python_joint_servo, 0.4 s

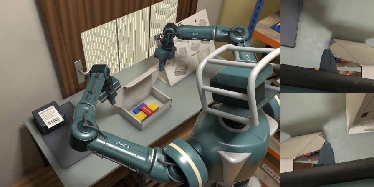R joints 114 32 -115 75 -57 78 -149, 547 -164 157, -2 21 -98, 9 -97 -21, 0. L joints 111 39 -106 88 114 -78 51, 514 159 155, 2 -21 -98, 9 -97 21, 0. Torso joints 394. Base. Camera -208 584 1059, 54 -44 -72, -63 -78 1
right.servo_j([1.987, 0.552, -2.005, 1.313, -0.999, 1.362, -2.600])
right.gripper.move(0.000)
left.servo_j([1.935, 0.677, -1.858, 1.534, 1.988, -1.360, 0.882])
left.gripper.move(0.000)
torso.move(0.394)
base.move(0.000, 0.000, 0.000)

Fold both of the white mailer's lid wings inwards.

right.servo_j([2.012, 0.599, -2.002, 1.425, -1.008, 1.334, -2.538])
left.servo_j([1.944, 0.709, -1.850, 1.627, 1.979, -1.336, 0.947])
